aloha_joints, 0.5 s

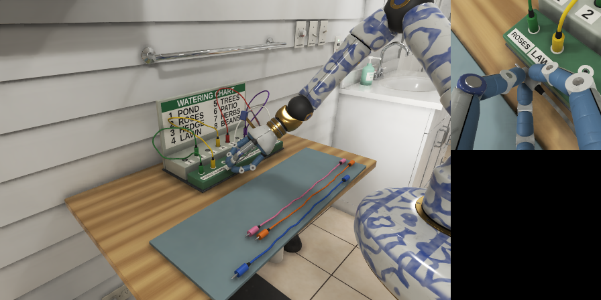R joints 28 48 38 114 73 24 -9, 546 209 64, 28 75 -60, 54 -64 -55, 9, tips 0 -9 145, 12 5 146, -13 6 146. Torso joints 516. Base. Camera -53 631 446, 76 -50 -42, -56 -83 -1
[0.493, 0.833, 0.670, 1.997, 1.280, 0.426, -0.157, 0.06, 0.000, -0.009, 0.145, 0.012, 0.005, 0.146, -0.013, 0.006, 0.146, 0.516, 0.000, 0.000, 0.000]

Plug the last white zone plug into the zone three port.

[0.468, 0.902, 0.642, 1.925, 1.243, 0.464, -0.140, 0.00, 0.000, -0.009, 0.145, 0.006, 0.004, 0.143, -0.007, 0.005, 0.144, 0.516, 0.000, 0.000, 0.000]
